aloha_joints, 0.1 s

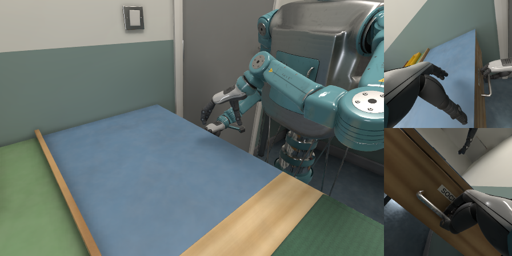R joints -14 16 -19 99 -44 -1 51, 407 -134 689, 54 21 -82, 76 29 58, 5, tips 14 34 124, 20 55 124, 3 54 124. L joints 69 32 -79 126 36 -78 63, 415 19 892, -4 -8 -100, -87 49 -1, 96, tips 15 12 123, 21 -105 124, 4 -106 125. Torso joints 279. Base. Camera 742 604 1216, -31 -83 -47, -94 34 2
[1.201, 0.552, -1.381, 2.202, 0.624, -1.358, 1.101, 1.00, 0.015, 0.012, 0.123, 0.021, -0.105, 0.124, 0.004, -0.106, 0.125, -0.240, 0.273, -0.339, 1.736, -0.769, -0.024, 0.894, 0.06, 0.014, 0.034, 0.124, 0.020, 0.055, 0.124, 0.003, 0.054, 0.124, 0.279, 0.000, 0.000, 0.000]

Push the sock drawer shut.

[1.201, 0.552, -1.381, 2.203, 0.624, -1.358, 1.101, 1.00, 0.016, 0.012, 0.123, 0.021, -0.105, 0.125, 0.004, -0.106, 0.125, -0.242, 0.277, -0.341, 1.740, -0.768, -0.030, 0.894, 0.38, 0.015, 0.018, 0.124, 0.021, 0.072, 0.125, 0.003, 0.075, 0.124, 0.279, 0.000, 0.000, 0.000]
